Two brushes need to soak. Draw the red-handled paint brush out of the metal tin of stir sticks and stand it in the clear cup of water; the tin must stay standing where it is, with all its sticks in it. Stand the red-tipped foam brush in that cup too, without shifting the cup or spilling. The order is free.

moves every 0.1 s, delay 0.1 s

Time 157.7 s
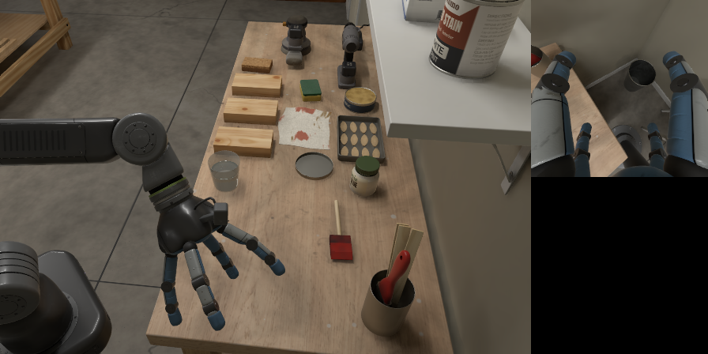C544 R483637327545570445411538475150t500414647i586500647m500586647r414500647e364591347

hold
Ri503500499r497500499
Ri511500495r489500495
Ri517500491r483500491
Ri520500489r480500489
Ri514500491r486500491
Ri513500490r487500490
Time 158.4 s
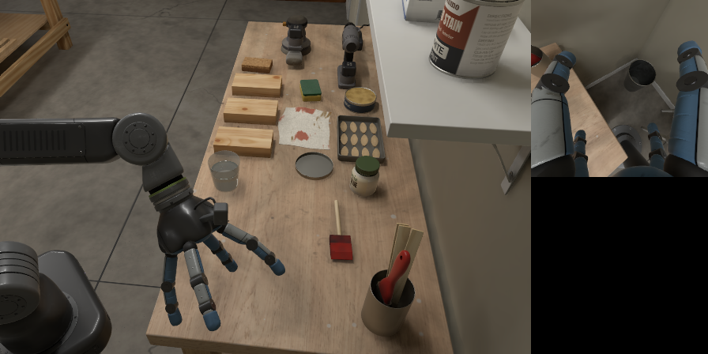C544 R483637327545570445411538475150t500414647i604500637m500586647r396500637e364591347

Ri505500495r495500495
Ri509500492r491500492
Rt500501500i507500494r493500494
R504500502499498500500t500506500m500494500
R510500504499495501500t500511500m500489500
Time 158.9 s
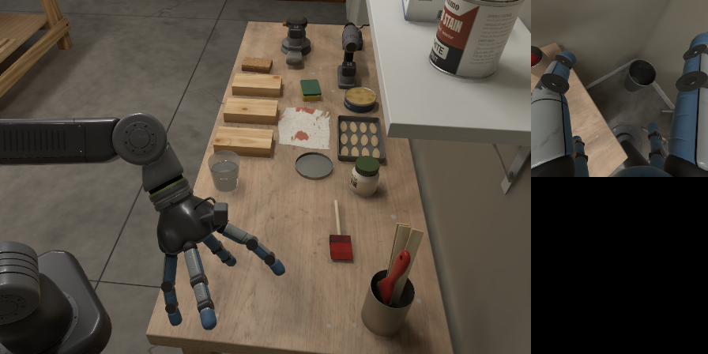C544 R483637327545570445411538475150t500415647i612500632m500586647r388500632e364591347

R521500509497489501500t500512500m500489500
R532500513495484502500t500510500m500490500
R541501517494479503500t500507500m500489500
R546500519493476503500t500505500m500489500
R548500519493475503500t500505500m500490500
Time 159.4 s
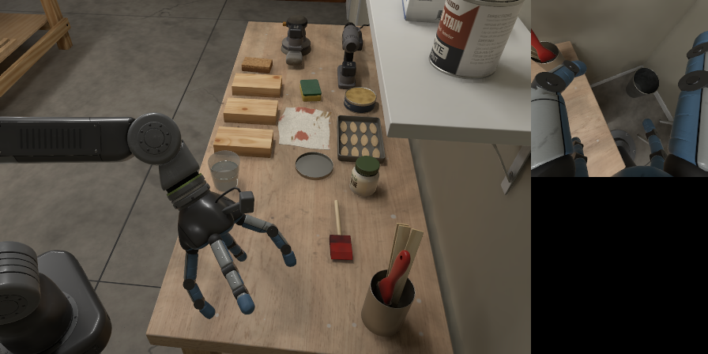C544 R493637332553569450416534458122t500430647i613500631m500569647r387500631e369590348

R549500520493475502500t500506500m500489500
R549500520492475502500t500507500m500489500
R548500519492475502500t500508500m500489500
R547501518492475503500t500508500m500489500
R546502517493475503500t500508500m500488500
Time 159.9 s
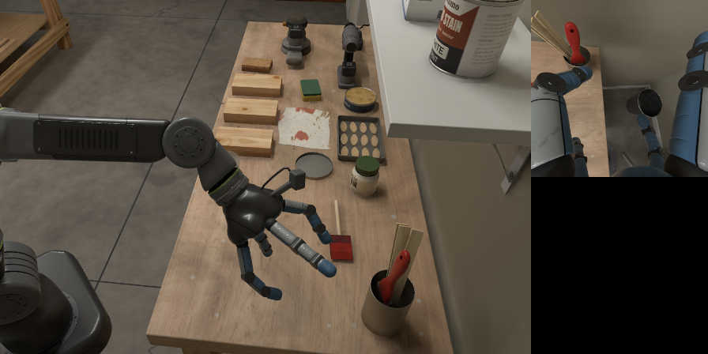C544 R511637339563567462432526432100t500439647i613500631m500554647r387500631e380590353

R544503516493475503500t500507500m500488500
R541504514493476502500t500507500m500487500
R536505512494478502500t500509500m500487500
R530506510495481502500t500512500m500488500
R525506508495483502500t500512500m500494500
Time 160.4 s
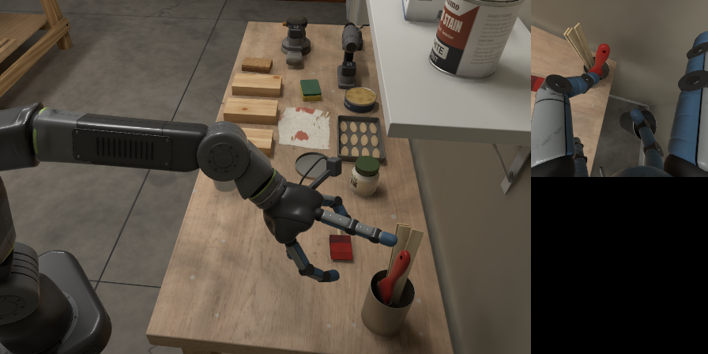C544 R528638346570567477456516411071t500451647i613500631m500537647r387500631e392592358

R523507507495484502500t500513499m500496499
R524508506495483502500t500507499m500497499
R525510506495481502500t500509497i500500499m500485495r500500499
R525510505495480502500t500502500i502500498m500499500r498500498
R524511504495479502500t500503501i502500498r498500498
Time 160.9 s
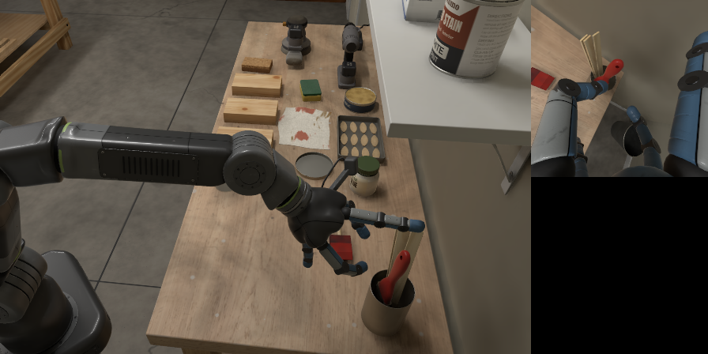C544 R537641349572569489477508403045t500466646i613500631m500527646r387500631e401595352

R523512504495479502500t500502501m500507502
R520513503495481502500t500506498i502500498m500492497r498500498
R515511502496485501500t500501500i504500496m500502500r496500496
R510508500497489501500e512510481
Ri504500496m500506502r496500496
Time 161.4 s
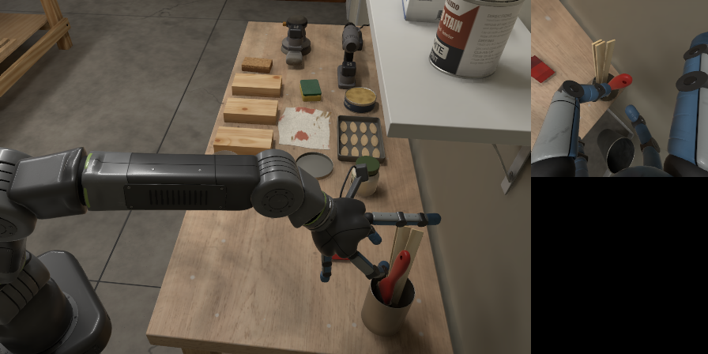C544 R546647351571570504505500400037t500472646i611500632m500525645r389500632e410599342

hold
hold
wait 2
R507506501
R513513502e514510493
R520520503e522515490
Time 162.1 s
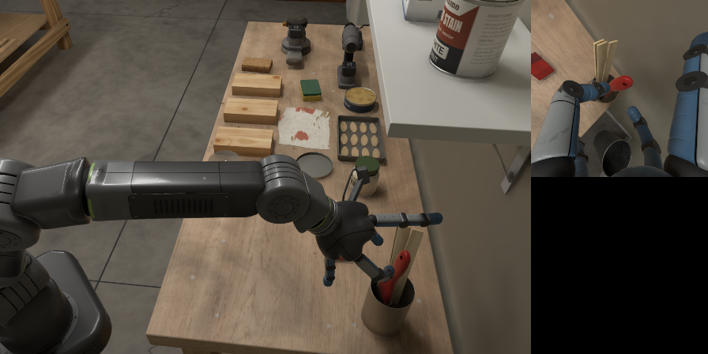C544 R547647351570571506509499400043t500470646i611500632m500529647r389500632e412601339

R523523503e524518488
R522522502e523518490
R518518502e519515493
R512511501e512510495
R506506501e506505498
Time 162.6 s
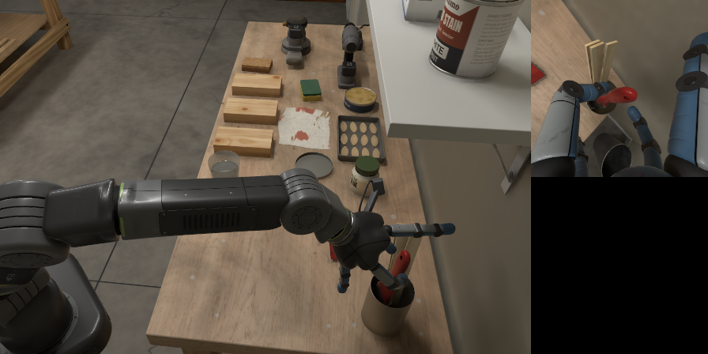C544 R555655352570571506509499400043t500470646i611500632m500529647r389500632e421607335

Re502502499
hold
hold
hold
Rt500505500i504500497m500495500r496500497
hold
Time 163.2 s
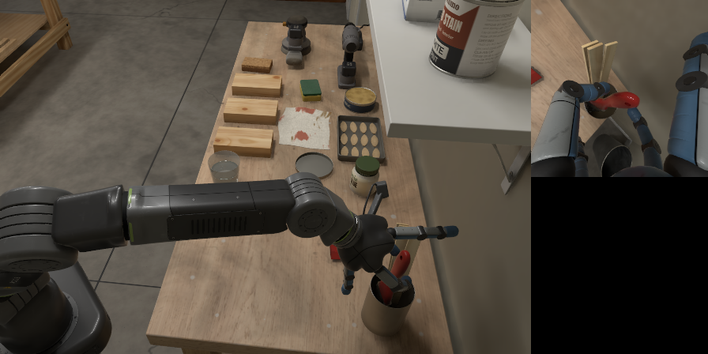C544 R557657352570571506509499400043t500470646i611500632m500529647r389500632e422609334

Rt500505500m500495500
Rt500505500m500495500
Rt500505500m500495500
Rt500505500m500495500
Rt500502500m500494500
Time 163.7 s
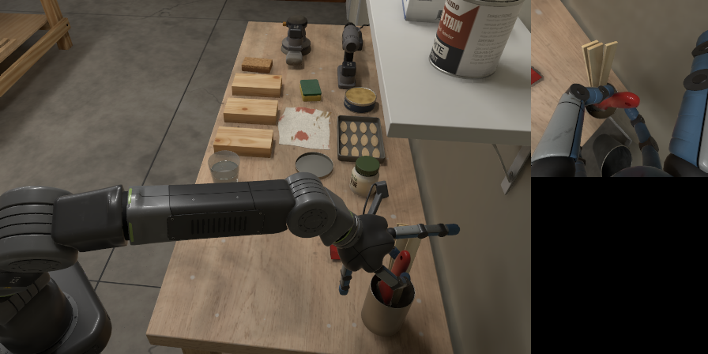C544 R557657352570571506509499400029t500478647i615500629m500523647r385500629e422609334

Rt500503499i499500501m500495498r501500501
Rt500506497i496500503m500490495r504500503
Rt500508496i494500505m500489494r506500505
Ri494500505r506500505
Rt500509496i494500505m500488495r506500505
Ri494500505r506500505
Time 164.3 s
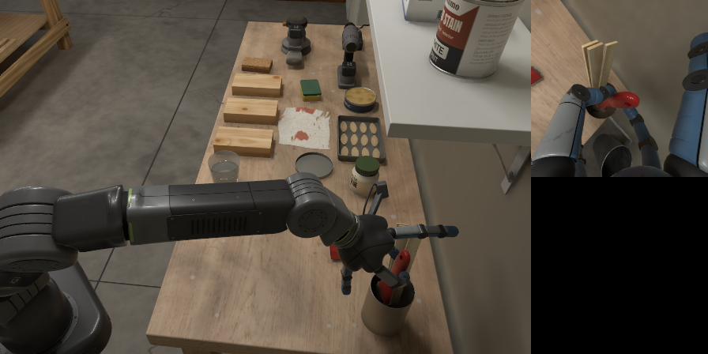C544 R557657352570571506509499400026t500479646i610500633m500521647r390500633e422609334

Ri493500505r507500505
Ri493500505r507500505
hold
R500498500i496500503r504500503
R498490500500500498500e496498497
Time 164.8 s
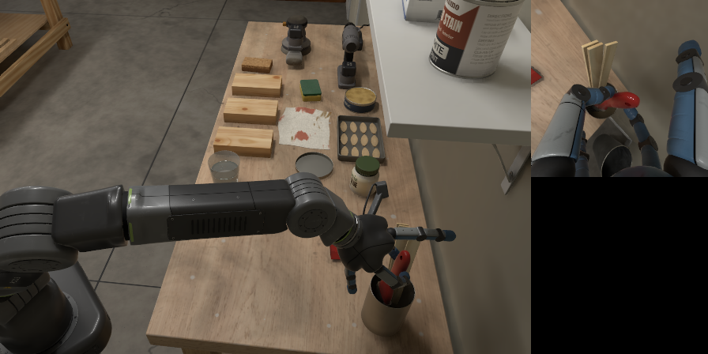C544 R557657352570571506509499400026t500479646i601500640m500521647r399500640e422609334

R495480499500500496500i499500500r501500500e491495493
R492468499501500494500i501500499r499500499e485493490
R490459498501500493500e482492487
R489453499501500492500e481491488
R488451498501500492500
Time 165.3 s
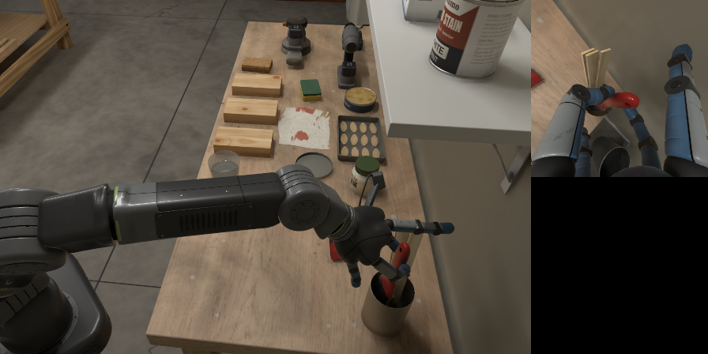C544 R556651352573568506509499400026t500479646i597500643m500521647r403500643e419607332

R488449499501500492500
R487449501501500492500e479489497
R483449507500501492500e477487502
R477449516499501493500e473483510
R469453529497502495500
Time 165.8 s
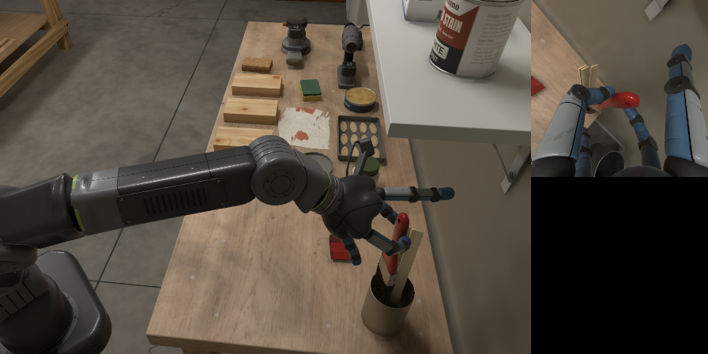C544 R551631352580560507509500400026t500479646i596500643m500521647r404500643e411603330

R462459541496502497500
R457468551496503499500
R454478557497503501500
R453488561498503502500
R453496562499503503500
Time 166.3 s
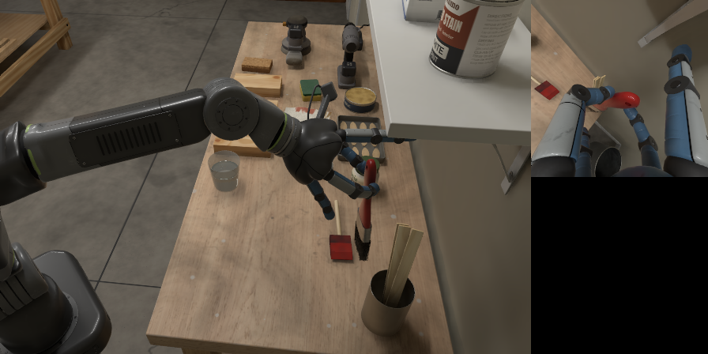C544 R536614367583555502505495400026t500479646i596500643m500521647r404500643e397594341

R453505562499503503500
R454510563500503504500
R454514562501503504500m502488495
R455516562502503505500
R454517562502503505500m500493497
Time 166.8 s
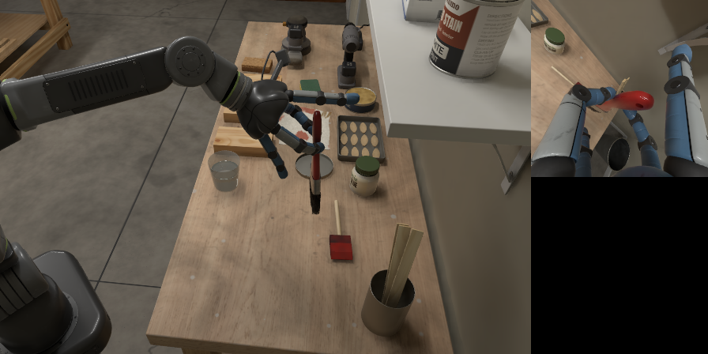C544 R518615391581558498502494400016t500484645i596500643m500516645r404500643e385591355

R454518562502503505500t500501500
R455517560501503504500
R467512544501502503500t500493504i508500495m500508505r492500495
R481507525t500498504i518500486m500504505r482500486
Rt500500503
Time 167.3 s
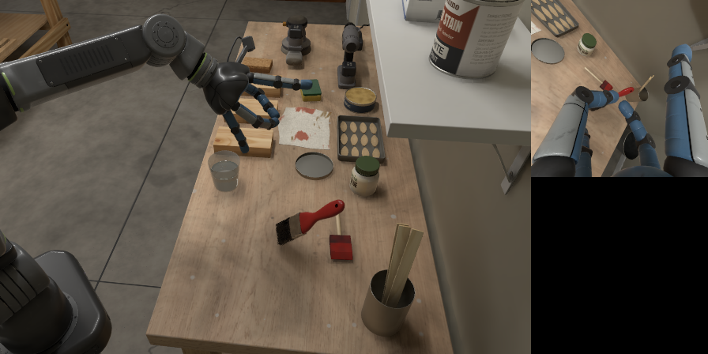C544 R501621414578563496498497400007t500486644i597500643m500510643r403500643e381590359

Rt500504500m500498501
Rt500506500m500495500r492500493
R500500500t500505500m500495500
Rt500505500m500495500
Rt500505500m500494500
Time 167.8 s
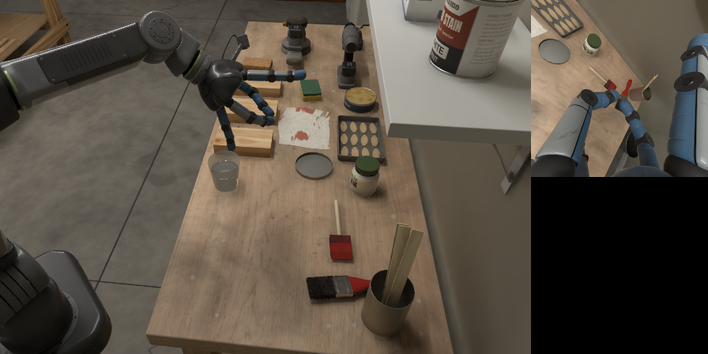C544 R499622416577563496498497400005t500489647i609500634m500510647r389500633e382590359

Rt500505500m500495500
Rt500503499m500496498
Rt500496500i503500497m500502499r499500499
Rt500476506i497500502m500517505r505500504
Rt500450507i487500508m500546507r512500508
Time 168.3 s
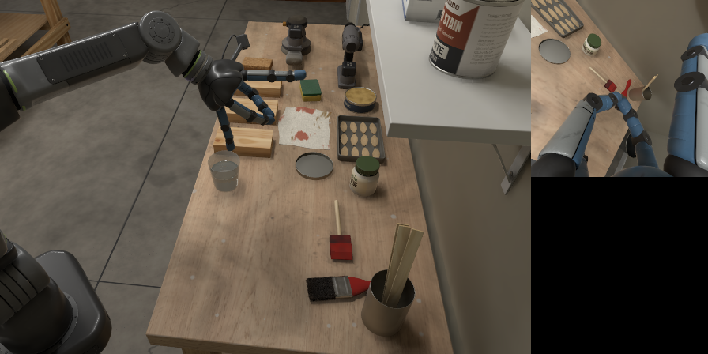C544 R499622416577563496498497400000t500493647i609500634m500507647r389500632e382590359

Rt500436502i480500511m500569501r520500512
Rt500450497i484500508m500560497
Rt500467493i492500503r508500504
Rt500484495i499500499m500521494r500500499
Rt500491496i503500497r497500497
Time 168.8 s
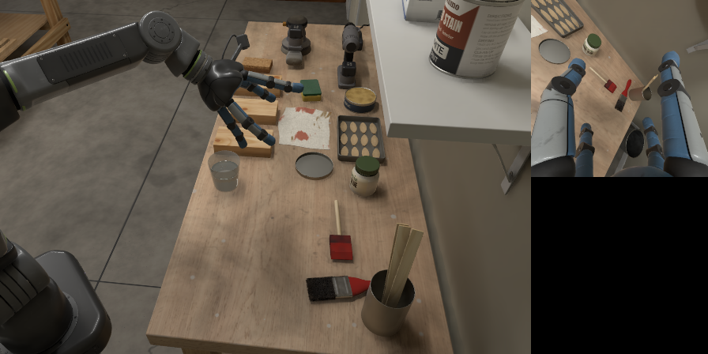C544 R499622416577563496498497400137t500423650i584500649m500576650r413500648e382590359

hold
Rm500502499r501500499
R503503497501501501500t500510500i496500498m500495500r507500499
R507508491502502504500t500513500i489500499m500489500r513500500
R515516481504505509500t500512500i488500500m500489500
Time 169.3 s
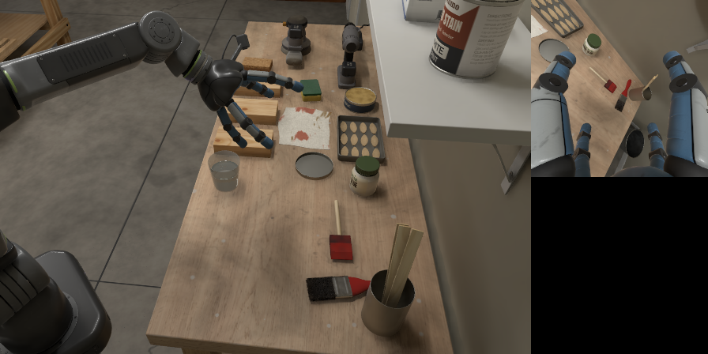C544 R499622416577564496498497400150t500416647i585500647m500585647r415500647e382590359

R524525470506507514500t500508499i489500499m500490499r510500499
R531532461508510518500t500505500i489500500m500490500r511500500
R535537457509511520500t500504500i488500500m500489500r512500500
R536539456509511520500t500505500i488500500m500489500r512500500
R536540455509511520500t500506500i490500500m500489500r511500500
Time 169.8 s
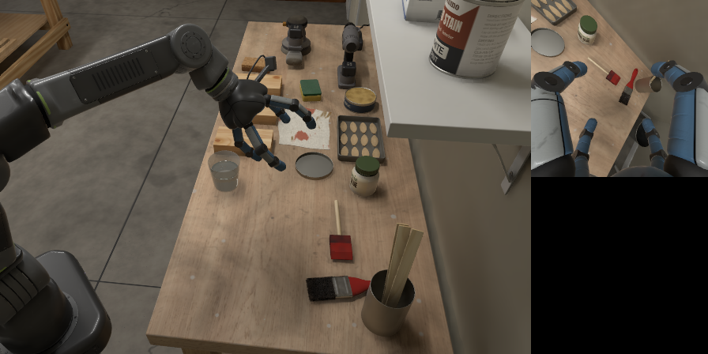C544 R507631405564576495488504401120t500431647i566500647m500567647r433500647e397593350

R534542456509511520500t500507500i495500500m500496500r505500500
R531544457509512520500t500508500i496500500m500496500r504500500
R528547460508512519500t500499500i498500500m500499500
R524549462507513518500t500500501i491500499m500492499r509500499
R521551465506513518500t500500499i499500500m500498500r501500500
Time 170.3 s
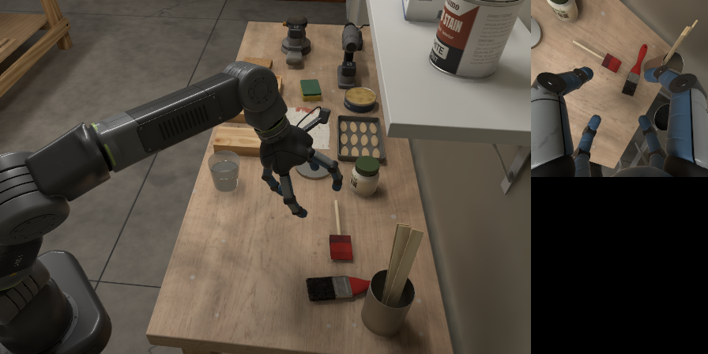C544 R520648389541591497471510405102t500440647i557500647m500558647r443500647e417603342

R517553468506513517500t500506500
R513554470505513516500i498500500m500496500r502500500
R509555473504513514500i502500500m500501500r498500500
R506555476503513513500
R503554479502512512500
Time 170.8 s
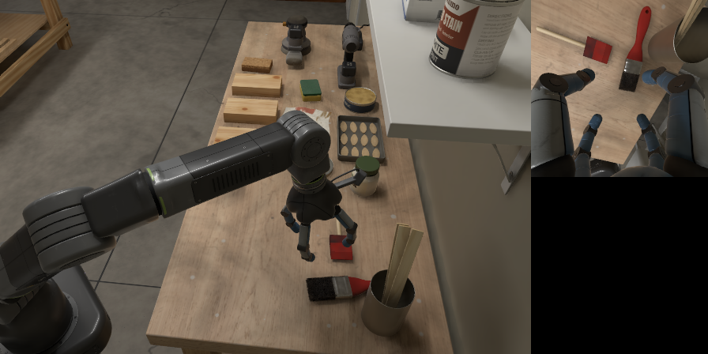C544 R525667377521598499454509412095t500443647i553500646m500554647r446500646e431615339

R501553481502512511500
R499552484501511510500
R498545487501510508500
R498536490500507507500
R498523494500505504500
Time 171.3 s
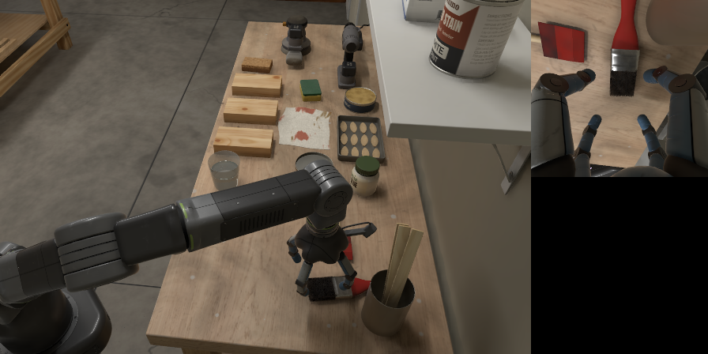C544 R526689369504600500438502421096t500444647i555500646m500556647r444500646e438624336

hold
hold
hold
hold
R503503500
R507507500500499500500
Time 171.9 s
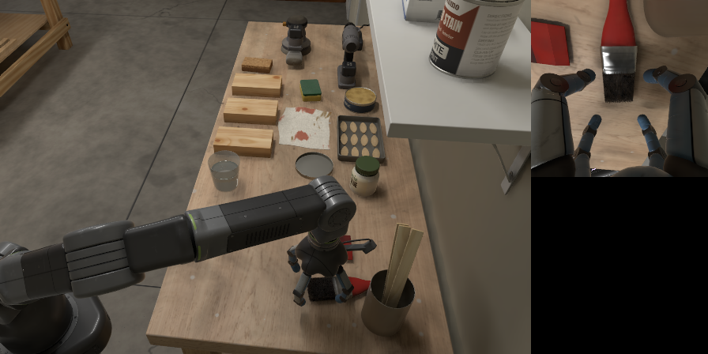C544 R525695367500600500435500424096t500444647i555500646m500556647r444500646e439626335

R512512501500498500500
R514515501
R512515501
R508513500500499500500
hold
